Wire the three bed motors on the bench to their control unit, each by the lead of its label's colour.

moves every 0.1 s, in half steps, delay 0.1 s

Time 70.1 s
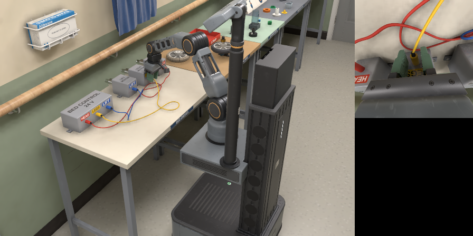C534 R459760743485598509446500416030e516683676

hold
R505488497500500500503
R511474494500500500509
R520456487
R532444481500500500515
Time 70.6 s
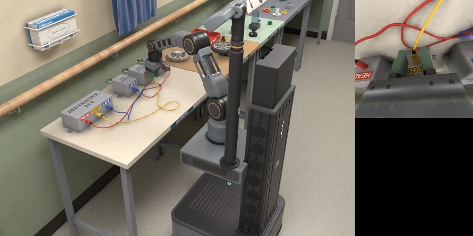C534 R461756742485598509446500416035e517682675

R543438473
R553438467500500500507
R557440465
R559442464498500500506
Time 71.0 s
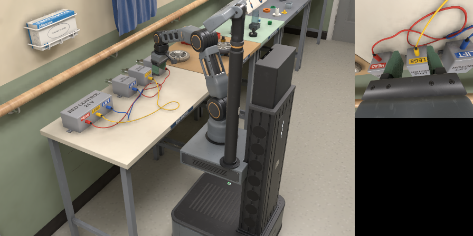C534 R471743736485598510446500416052e525674666

R555448465
R550454470
R536466478
R523480486
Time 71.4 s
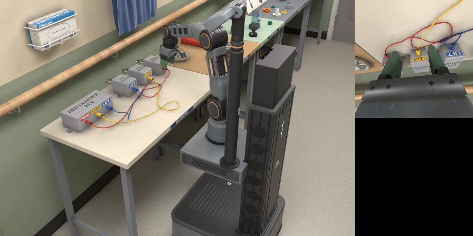C534 R483732729484598509446500416058e535669655

R511490494
R504496499500500498503
R500500500
hold
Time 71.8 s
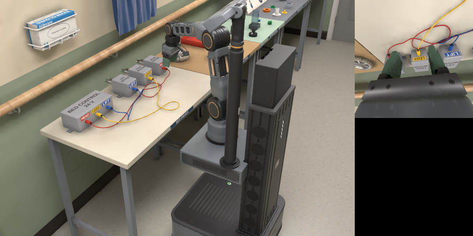C534 R485730727485598510446500416058e537668652

hold
hold
hold
hold
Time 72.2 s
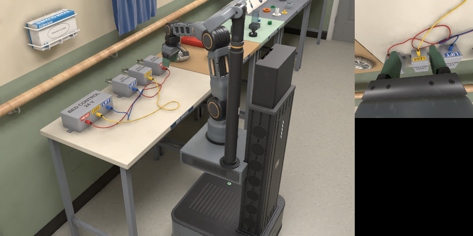C534 R485730727485598509446500416061e537668652

hold
hold
hold
hold
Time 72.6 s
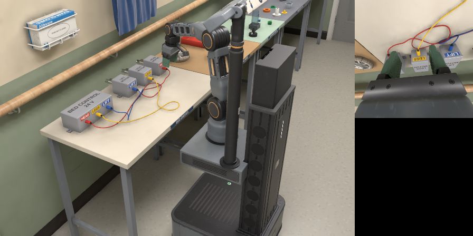C534 R485730727485598509446500416061e537668652

hold
hold
hold
hold
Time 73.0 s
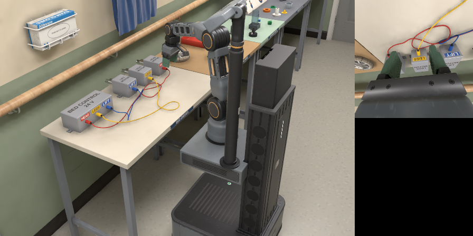C534 R485730727485598509446500416061e537668652

done
